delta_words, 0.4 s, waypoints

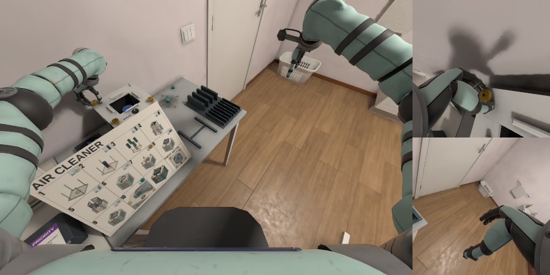R 322 295 518, 0 100 -3, 54 3 84, 69, tips 12 -2 104, 18 80 105, 3 80 105. L -500 431 492, 0 100 0, 98 0 18, 34, tips 13 -16 105, 18 -63 106, 4 -63 106. Base. Head 0 52. Camera 621, 0 82 57, 100 0 0

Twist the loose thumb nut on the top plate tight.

R down 1 away 1 tipaway 0 open 1t500500500i500501500m500501500 L right 0 tipaway 0 close 14t500493500i500506500m500506500 B500500500 E500499
